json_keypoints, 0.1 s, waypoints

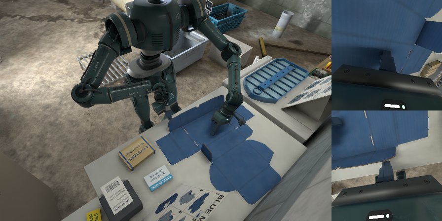R 378 -163 66, 27 18 -95, -7 -98 -20, 0. L 558 -17 16, 6 -44 -90, -5 -90 44, 0. Base. Camera 803 -549 802, -49 41 -77, 60 80 4
{"right": {"points": [345.5, -184.5, 179.3, 378.7, -153.3, 67.8, 377.3, -172.9, 63.7]}, "left": {"points": [550.3, 35.4, 123.9, 557.4, -26.4, 20.9, 558.4, -8.5, 12.1]}, "base": [0.0, 0.0, 0.000]}

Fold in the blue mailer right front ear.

{"right": {"points": [353.4, -186.9, 142.6, 384.5, -155.0, 30.7, 383.2, -174.8, 26.5]}, "left": {"points": [552.7, 36.3, 118.5, 562.5, -24.5, 15.0, 563.3, -6.4, 6.4]}, "base": [-0.1, -0.1, 0.000]}
